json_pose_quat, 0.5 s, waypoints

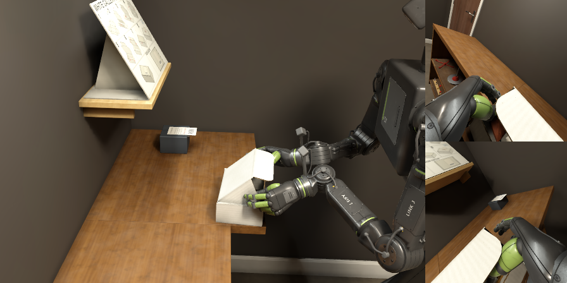R 465 -160 900, 83 39 -40, 43 -90 1, 79, tips 15 -4 124, 24 90 125, 6 90 125, -10 40 66, -21 40 59. L 463 35 894, 85 -34 -41, -37 -93 0, 0, tips 16 -40 124, 24 -55 126, 6 -54 125, -10 -43 56, -22 -42 51. Base. Camera 462 1174 1593, 9 -90 -42, -99 -11 3
{"right": {"position": [0.465, -0.160, 0.900], "rotation": [0.116, -0.816, -0.187, -0.534], "gripper": 0.079, "thumb": [0.015, -0.004, 0.124], "index": [0.024, 0.090, 0.125], "middle": [0.006, 0.090, 0.125], "ring": [-0.010, 0.040, 0.066], "little": [-0.021, 0.040, 0.059]}, "left": {"position": [0.463, 0.035, 0.894], "rotation": [0.103, 0.825, -0.157, 0.533], "gripper": 0.000, "thumb": [0.016, -0.040, 0.124], "index": [0.024, -0.055, 0.126], "middle": [0.006, -0.054, 0.125], "ring": [-0.010, -0.043, 0.056], "little": [-0.022, -0.042, 0.051]}, "base": [0.000, 0.000, 0.000]}

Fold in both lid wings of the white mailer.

{"right": {"position": [0.427, -0.171, 0.910], "rotation": [0.114, -0.818, -0.192, -0.531], "gripper": 0.072, "thumb": [0.015, 0.004, 0.125], "index": [0.024, 0.091, 0.125], "middle": [0.006, 0.091, 0.125]}, "left": {"position": [0.463, 0.033, 0.891], "rotation": [0.105, 0.825, -0.161, 0.531], "thumb": [0.016, -0.051, 0.120], "index": [0.022, -0.045, 0.122], "middle": [0.006, -0.051, 0.123], "ring": [-0.010, -0.042, 0.056], "little": [-0.021, -0.042, 0.051]}}
